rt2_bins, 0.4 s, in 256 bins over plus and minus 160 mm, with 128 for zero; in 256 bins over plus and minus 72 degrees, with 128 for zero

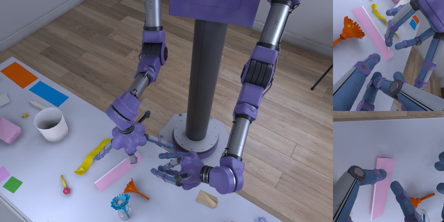R 603 -183 803, 0 5 -100, 92 39 2, 19, tips 0 -19 179, 146 0 157, 0 19 179, -142 0 161. L 626 -66 820, -17 -91 -38, -7 -37 93, 0, tips 0 -27 161, 32 -5 190, -1 -36 190, -32 -3 190. Camera 1083 86 1770, -59 -16 -79, -26 97 -1

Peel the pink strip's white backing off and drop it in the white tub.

0 129 128 118 128 128 128 231 128 128 128 128 128 128 128 128 128 129 128 129 128 128 128 128 128 128 255 128 128 128 128 128 128 128 128 128 128 128 128
